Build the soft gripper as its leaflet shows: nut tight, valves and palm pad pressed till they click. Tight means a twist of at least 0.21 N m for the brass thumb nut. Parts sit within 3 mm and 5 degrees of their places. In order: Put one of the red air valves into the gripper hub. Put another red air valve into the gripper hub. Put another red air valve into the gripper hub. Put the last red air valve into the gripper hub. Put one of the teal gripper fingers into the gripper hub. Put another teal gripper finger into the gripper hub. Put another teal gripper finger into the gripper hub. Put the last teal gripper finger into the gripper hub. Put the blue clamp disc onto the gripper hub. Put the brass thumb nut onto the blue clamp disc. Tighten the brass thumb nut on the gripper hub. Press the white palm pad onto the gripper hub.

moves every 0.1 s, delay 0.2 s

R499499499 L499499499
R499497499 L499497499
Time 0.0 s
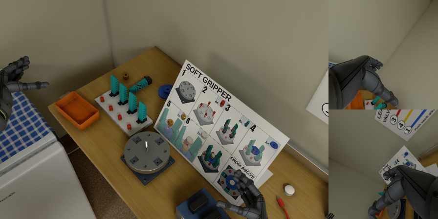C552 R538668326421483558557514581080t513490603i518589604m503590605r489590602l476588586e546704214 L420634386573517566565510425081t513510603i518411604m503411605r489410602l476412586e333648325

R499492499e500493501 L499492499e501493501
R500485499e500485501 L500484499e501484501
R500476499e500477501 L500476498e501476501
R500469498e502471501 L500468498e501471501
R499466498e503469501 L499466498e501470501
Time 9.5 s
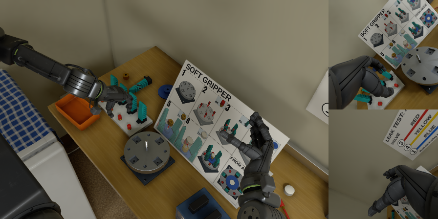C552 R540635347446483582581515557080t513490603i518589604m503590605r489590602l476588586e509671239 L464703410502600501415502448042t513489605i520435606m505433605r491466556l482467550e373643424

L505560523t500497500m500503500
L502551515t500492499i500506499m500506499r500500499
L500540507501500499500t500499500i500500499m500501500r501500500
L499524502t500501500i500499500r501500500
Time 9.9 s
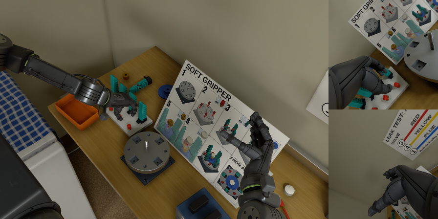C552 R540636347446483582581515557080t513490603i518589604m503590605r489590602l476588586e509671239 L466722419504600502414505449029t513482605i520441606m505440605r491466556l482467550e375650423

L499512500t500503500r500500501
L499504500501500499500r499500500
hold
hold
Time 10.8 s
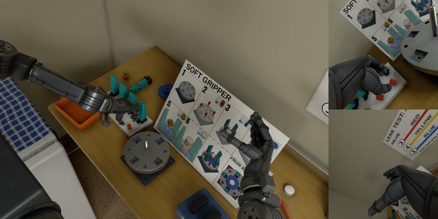C552 R540635347446483582581514557080t513490603i518589604m503590605r489590602l476588586e509671239 L467731421505600503414506449028t513481604i520440605m505440605r491466555l482467550e377655421

L499517500
hold
hold
hold
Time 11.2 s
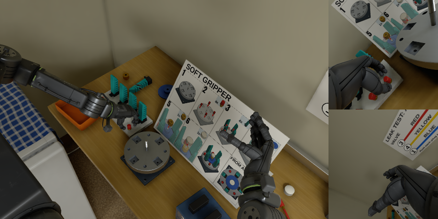C552 R540636347446483582581515557080t513490603i518589604m503590605r489590602l476588586e509671239 L467738421505600503414506449028t513481604i520440605m505440605r491466555l482467550e379659419

hold
L499500500t500498500i500503500m500503500
Lt500495500i500505500m500505500
Li500506500m500505500
Lt500496500i500506500m500505500
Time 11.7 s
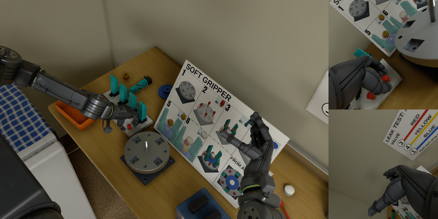C552 R540635347446483582581514557080t513490603i518589604m503590605r489590602l476588586e509671239 L467739421505600503414506449028t513481604i520441605m505441605r491466555l482467550e379660419

Lt500497500i500506500m500505500
Lt500497500i500506500m500505500
Lt500497500i500505500m500505500
L499498500t500496500m500505500
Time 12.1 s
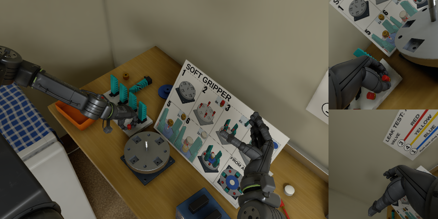C552 R540635347446483582581514557080t513490603i518589604m503590605r489590602l476588586e509671239 L467739421505600503414506449016t513476604i520448606m505447605r491466555l482467550e379660419

L499489499t500499499m500501499
L501478498t500494498i499504498m500502498r500500499l500500499
L509464491t501489496i499506497m500504497r500500497l500500498e504484507
L518454483t501488496i499506497l501500498e512483508
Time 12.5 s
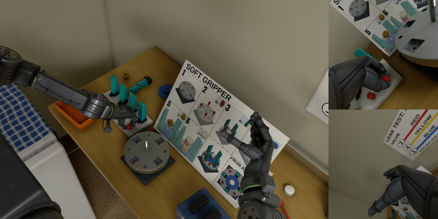C552 R540636347446483582581514557080t513490603i518589604m503590605r489590602l476588586e509671239 L467738421505600503414506449010t513474605i520452606m505452606r491466555l482467550e379660419

L528451473t502488497i499506498l501500498e523485507
L535454466t502487496i498507498m499505498r500500498l501500498
L539464462t502485495i498508497m499506497r500500498
L539476463t502485495i498510496m499507497r500500498l500500498
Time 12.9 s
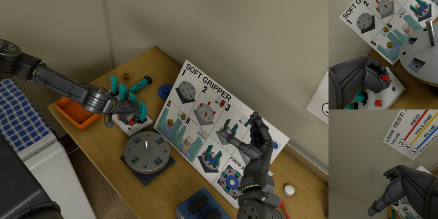C552 R540635347446483582581514557080t513490603i518589604m503590605r489590602l476588586e509671239 L471726417506600503414506449008t513473604i520453605m505452604r491467553l483467548e381655421

L530494472t502487496i498509497m500506498r500500498l500500498
L518508482r500500498
L508511491r500499498l500499498
L502508496t502490497i498507497m500504498r500499498
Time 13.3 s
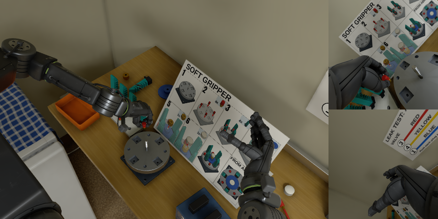C552 R541636347446483582581515557080t513490603i518589604m503590605r489590602l476588586e509671239 L484717406505600503414506449007t513472604i521453605m505453604r492467551l482467545e393655421

hold
Lm500503498r500499499l500499499
hold
hold
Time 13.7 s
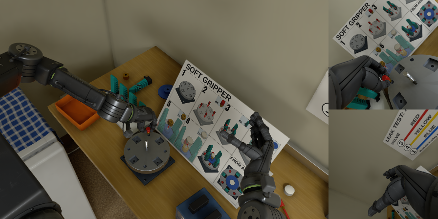C552 R540635347446483582581514557080t513490603i518589604m503590605r489590602l476588586e509671239 L486720404505600503414506449007t513473604i520453605m505453605r492466548l482466544e396658419

L499500500
L498503501498500499500t501490497r500499499l500499500
L498505501
L498507501497500498500
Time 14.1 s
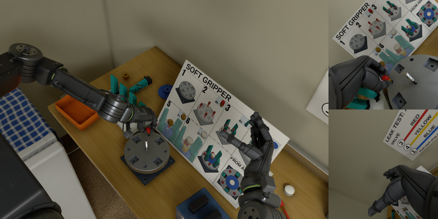C552 R541636347446483582581515557080t513490603i518589604m503590605r489590602l476588586e509671239 L486720404505600503414506449008t513472604i520452605m505452604r492465548l482466543e396658419

L499507501e500500500
L499507500
L499507500
L499507499
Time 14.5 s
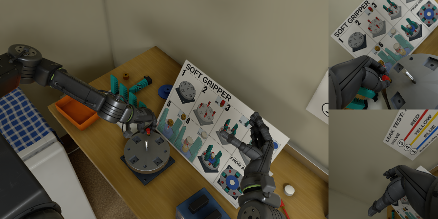C552 R540636347446483582581514557080t513490603i518589604m503590605r489590602l476588586e509671239 L486722404507600501414506449008t513472604i520453605m505452604r492464547l481465543e395659419

L499508500t501489496
L498509500t502487496i498508497m500504499
L498511500t502485495i498509496m500505498
L498512500i498510496m500506498
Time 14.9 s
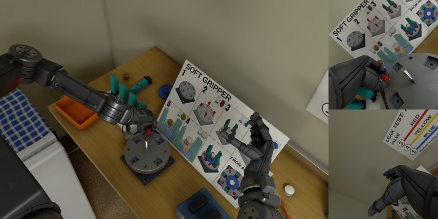C552 R540635347446483582581514557080t513490603i518589604m503590605r489590602l476588586e509671239 L486724404507600500414506449007t512472604i520453605m505452604r492464547l481465543e395659419

L498512500
hold
Lt502485495i498509497m500507497
hold
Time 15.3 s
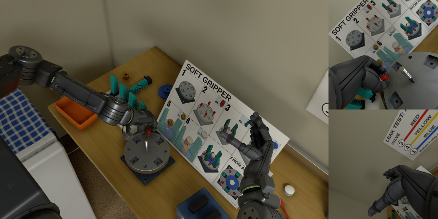C552 R540635346446483582581514557080t513490603i518589604m503590605r489590602l476588586e509671239 L486725404507600500414507449007t512472604i520453605m505452605r492464547l481465543e395660418

hold
L498504500t501492498i499505499m500503499
L498501500t499500500i500500499m499500500
L498500500t500501500i500499500m500499500
Lt500502500i500499500m500498500
Lt500502500i500498500m500497500
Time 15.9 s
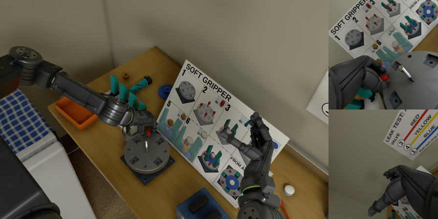C552 R540636347446483582581514557080t513490603i518589604m503590605r489590602l476588586e509671239 L486726404507600500414506449009t512473604i520452605m505452605r492464547l481465543e395660418

L498499500t500503500i500498500m500497500
L498492499t500509500i500489499m500491500r500500502l500502502
L498483500t500510501i500490500r500501503l500501502
L495475504t500506501i500493500m500494501r500502504l501502505
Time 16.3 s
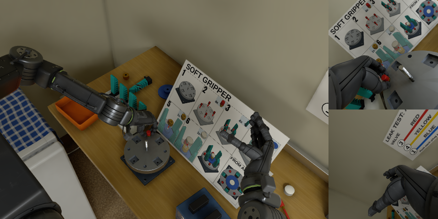C552 R540636347446483582581515557080t513490603i518589604m503590605r489590602l476588586e509671239 L486726404507600500414506449014t512476604i520449605m505448605r492464547l481465543e395660418

L489472510t501500500r500501505l501501503
L477476521r500500503
L465483532501500501500m500499500r500500502l500500501e463478511
L456493541t500499500r500500502l500500501e455479509
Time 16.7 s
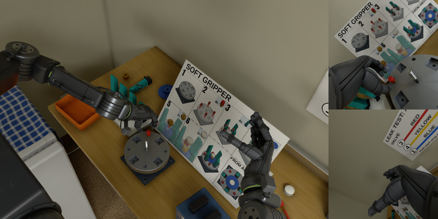C552 R541636347446483582581514557080t513490603i518589604m503590605r489590602l476588586e509671239 L484719406507600500414506449029t512482604i520441605m505441605r492466552l482467547e393657420

L452501545l500500501e453480506
L451510545501500501500r500500502l500500501e454485502
L453516544l500500501
L458524539502499501500l500500501
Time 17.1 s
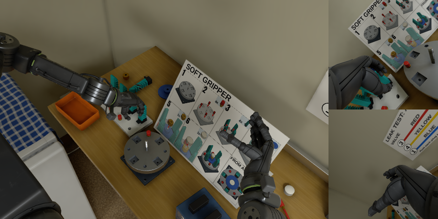C552 R540635347446483582581514557080t513490603i518589604m503590605r489590602l476588586e509671239 L471716418506600501414506449028t513481604i520441605m505440605r492466554l482467548e380651423

L465530532
L476532521
L487528511
L494519503
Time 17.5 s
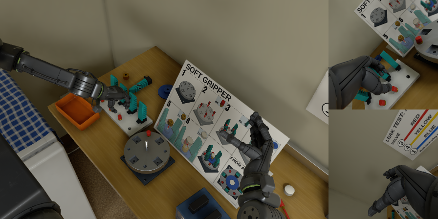C552 R540635347446483582581514557080t513490603i518589604m503590605r489590602l476588586e509671239 L459724430506600503415506448028t513481604i520441605m505440605r492466555l482467549e369649422

hold
L499503499
hold
hold
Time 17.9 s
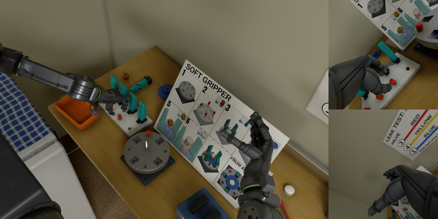C552 R540635347446483582581515557080t513490603i518589604m503590605r489590602l476588586e509671239 L456730432505600503415506448028t513481604i520441605m505440605r492466555l482467549e368651421

L500509500
L501518501500501500500
L501524500
L500523500
L499516500
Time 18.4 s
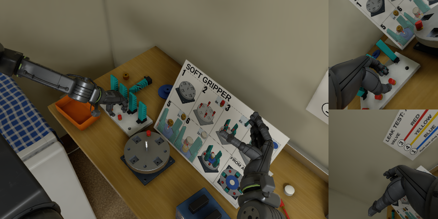C552 R540635347446483582581514557080t513490603i518589604m503590605r489590602l476588586e509671239 L457732432505600503415506448028t513481604i520441605m505440605r492466555l482467549e369653421

hold
L499503499
hold
L499500499
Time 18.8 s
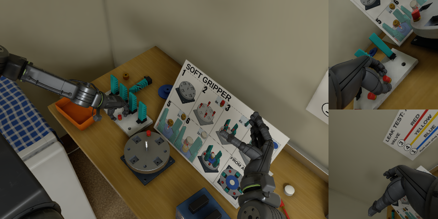C552 R540635347446483582581515557080t513490603i518589604m503590605r489590602l476588586e509671239 L457738432505600503414506449028t513481604i520441605m505440605r492466555l482467549e370656420

hold
Lt500498500i500503500m500503500
L499500500t500496500i500505500m500505500
L499501500i500505500m500505500
Lt500496500i500505500m500505500
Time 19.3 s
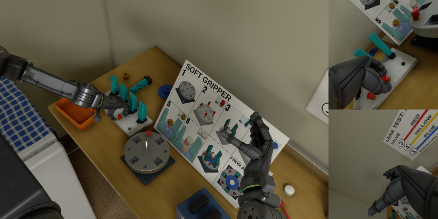C552 R540635347446483582581514557080t513490603i518589604m503590605r489590602l476588586e509671239 L457739432505600503414506449026t513480604i520442605m505441605r492466555l482467549e370656420

Lt500497500i500505500m500505500
Lt500497500i500505500m500505500
Lt500497500i500505500m500505500
Lt500496500i500504500m500505500
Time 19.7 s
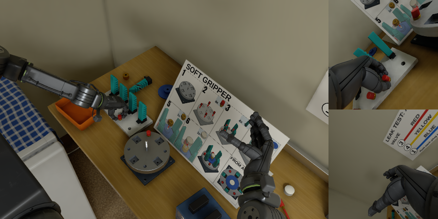C552 R540635347446483582581514557080t513490603i518589604m503590605r489590602l476588586e509671239 L457739432505600503414506449015t513476604i520448605m505448605r492466555l482467549e371656420

L499498499
L499490499t500496499i499503499m500502499
L502480496t501492497i499505498m500503497r500500498l501500499e499487505
L510468488t501487496i499506498m500505497l501500498
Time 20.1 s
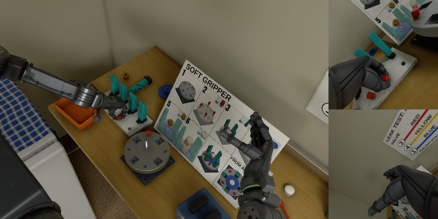C552 R540635347446483582581514557080t513490603i518589604m503590605r489590602l476588586e509671239 L457739432505600503414506449010t513474605i520451606m505452606r492466555l482467549e371656420

L521462477i499506498r500500497
L531460465t501487496i498507497m499506498l500500498
L538462458t501487495i498509496r500500498l500500498
L542465453t501485495i498510496m499506497r500500498
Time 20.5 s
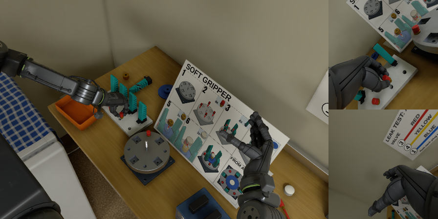C552 R540635347446483582581514557080t513490603i518589604m503590605r489590602l476588586e509671239 L461730429506600503414506449007t513472604i520452606m505453605r492466553l483467548e371653421

L544468451t502484494i498511496m500506497r500500498l500499498e544503501
L546472450r500500498
L546475449r500500498l500499498
L547480448
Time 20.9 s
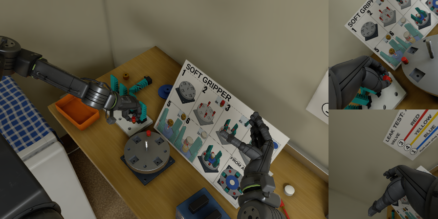C552 R540635347446483582581514557080t513490603i518589604m503590605r489590602l476588586e509671239 L474719414505600503414506449006t513472604i521452605m505454604r492466551l482466545e380653422

L547485447r500499498l500499498e560510485
L546496449e560512480
L542506453e555514476
L531517465e540516477
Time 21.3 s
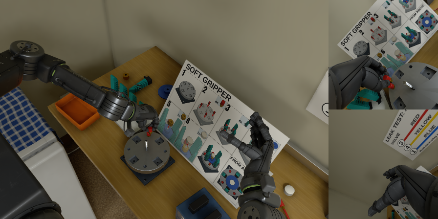C552 R540636347446483582581515557080t513490603i518589604m503590605r489590602l476588586e509671239 L490713398505600503414506449006t513471604i521452606m505454604r492466548l482465543e398656420

L519523478r499499499e525516481
L508520489
hold
hold
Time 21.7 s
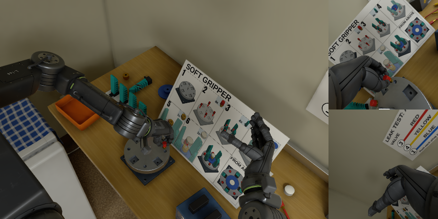C552 R541636347446483582581515557080t513490603i518589604m503590605r489590602l476588586e509671239 L500718388505600503414505449006t513471604i521452606m505454604r492465547l482465543e412660413

L498501500
hold
hold
L498500501
L498502502501500499500
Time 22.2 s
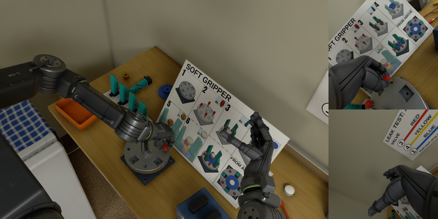C552 R541636347446483582581514557080t513490603i518589604m503590605r489590602l476588586e509671239 L500720387505600503414506449006t513471604i521452606m505454604r491465547l482465543e413662412

L498504502i497512495m500505498r500499500
L498506502
L498506501500500499500
L498506501
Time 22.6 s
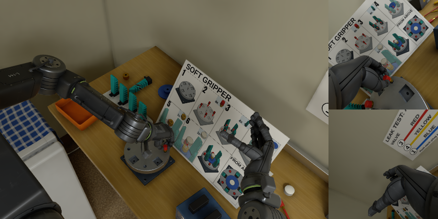C552 R541636347446483582581514557080t513490603i518589604m503590605r489590602l476588586e509671239 L500721388506600504414507449006t513471604i521452605m505454605r491464547l482465543e413662412

L498507501
L499508500
L499509500
L499510500
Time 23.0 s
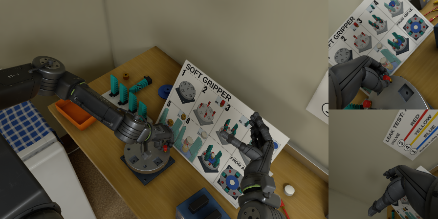C552 R540635347446483582581514557080t513490603i518589604m503590605r489590602l476588586e509671239 L500723388507600504414508449006t513471604i520452605m505454605r491464547l482465543e412663411

L498511500
L498512500
L498512500
Lt502485495i498509497m500507497
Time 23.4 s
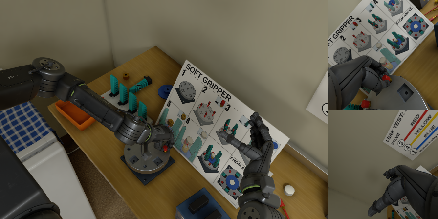C552 R540635347446483582581514557080t513490603i518589604m503590605r489590602l476588586e509671239 L500724388507600504414508449006t512471603i520452605m505454605r491464547l482465543e412664411

hold
hold
L499504501t501492498i499505499m500503499
L499501500t499500500i499500500m499500500
L499500500t500501500i500499500m500499500
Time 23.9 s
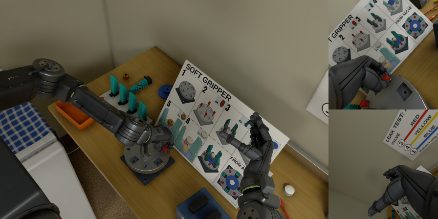C552 R540635346446483582581514557080t513490603i518589604m503590605r489590602l476588586e509671239 L500725388507600504414508449006t512472603i521452605m505454604r491464547l482465543e412665410

Lt500501500i500498500m500498500
L498499500t500501499i500498499m500497500
L498497500t500502499i500497499m500496500
L498490500t500508500i500490499m500489500r500502502l500501503
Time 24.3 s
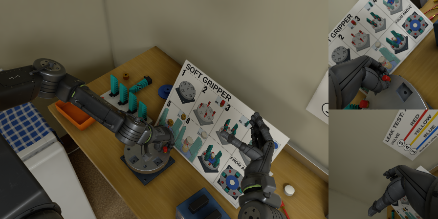C552 R541636347446483582581515557080t513490603i518589604m503590605r489590602l476588586e509671239 L500725388506600504414507449010t512474604i521451606m505453604r491464547l482465543e412665410

L497481501i499491501m500490501r500501503e501489506
L493471505t501505501i499494501r500502506l500502505e496483511
L487465512t501501501l500500503
L476467525m500499500r500500503l500500502
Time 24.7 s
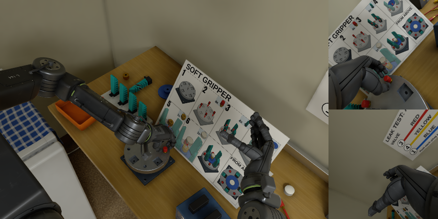C552 R541635347446483582581514557080t513490603i518589604m503590605r489590602l476588586e509671239 L500723388506600504414507449025t512480604i521442605m505444605r492465549l482466545e412664411

L464474536r500500502l501500501
L455484545r500500502l500500501e449481523
L451492549l500500501e444479521
L450498551l500500501
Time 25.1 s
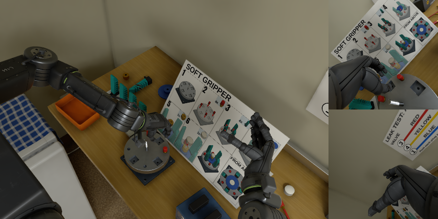C552 R541636347446483582581515557080t513490603i518589604m503590605r489590602l476588586e509671239 L495713394507600504414508449028t513481604i520441606m505441605r492466554l482466548e405658417

L450503552
L450507551
L451510551500500501500
L451513550l501500501
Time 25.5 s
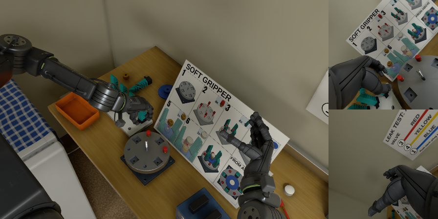C552 R540635347446483582581514557080t513490603i518589604m503590605r489590602l476588586e509671239 L479711410507600504414508449028t513481605i520441606m505441605r492466555l482467549e387652423

L451515550
L451518550e462487496
L453521548l500501500e468488496
L457525544
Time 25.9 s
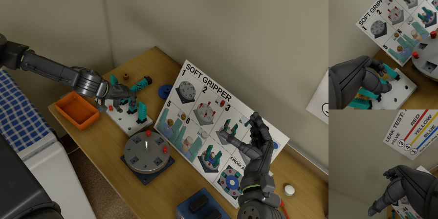C552 R540635347446483582581514557080t513490603i518589604m503590605r489590602l476588586e509671239 L464715425506600504414507449028t513481605i520441606m505441605r492466555l482467550e370648423

L463530537
L474530525
L486527513
L494518505
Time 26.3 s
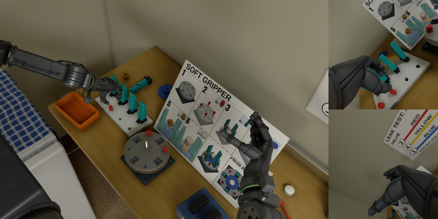C552 R540635347446483582581514557080t513490603i518589604m503590605r489590602l476588586e509671239 L450723440506600503414507449028t513481605i520441606m505441605r492466555l482467550e361645421

L498510501
hold
hold
hold
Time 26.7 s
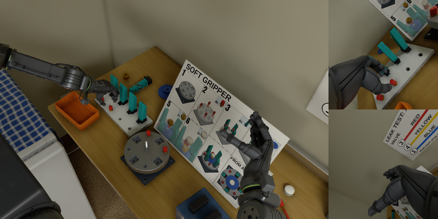C552 R540635347446483582581514557080t513490603i518589604m503590605r489590602l476588586e509671239 L447730443506600503414507449028t513481605i520441606m505441605r492466555l482468550e361647421

L500508499500499501500
L501517500
L501524500
L500524499
